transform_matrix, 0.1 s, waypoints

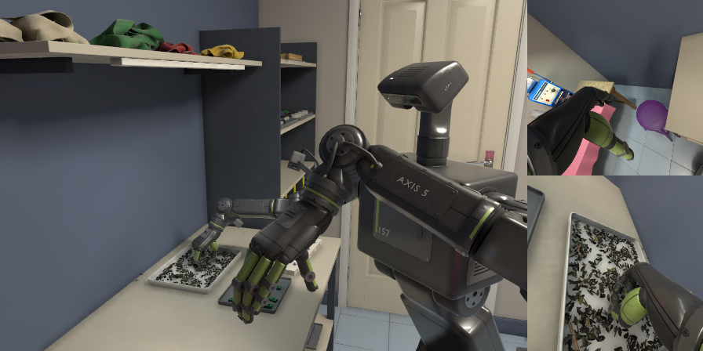R 303 -690 0, 1 0 -100, 98 18 1, 0, tips 17 39 106, 19 54 108, 6 43 73, -10 40 65, -22 39 58. L 489 134 362, 0 0 -100, -100 0 0, 96, tips 15 12 123, 21 -106 124, 4 -106 125, -13 -107 122, -28 -104 102. Base. Camera 748 575 662, -46 -85 -24, -88 48 -1
right matrix: -0.184 0.983 0.008 0.303 0.983 0.184 -0.001 -0.690 -0.003 0.008 -1.000 0.000; gripper: 0.000; thumb: 0.017 0.039 0.106; index: 0.019 0.054 0.108; middle: 0.006 0.043 0.073; ring: -0.010 0.040 0.065; little: -0.022 0.039 0.058
left matrix: 0.000 -1.000 -0.002 0.489 -1.000 0.000 0.001 0.134 -0.001 0.002 -1.000 0.362; gripper: 0.096; thumb: 0.015 0.012 0.123; index: 0.021 -0.106 0.124; middle: 0.004 -0.106 0.125; ring: -0.013 -0.107 0.122; little: -0.028 -0.104 0.102
base: 0.000 0.000 0.000

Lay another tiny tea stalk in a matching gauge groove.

right matrix: -0.185 0.983 0.006 0.301 0.983 0.185 -0.005 -0.690 -0.007 0.005 -1.000 0.005; thumb: 0.017 0.042 0.105; index: 0.020 0.050 0.107; middle: 0.006 0.043 0.070; ring: -0.010 0.040 0.062; little: -0.021 0.039 0.057
left matrix: 0.000 -1.000 -0.001 0.489 -1.000 0.000 0.000 0.133 0.000 0.001 -1.000 0.362
base: 0.000 0.000 -0.001
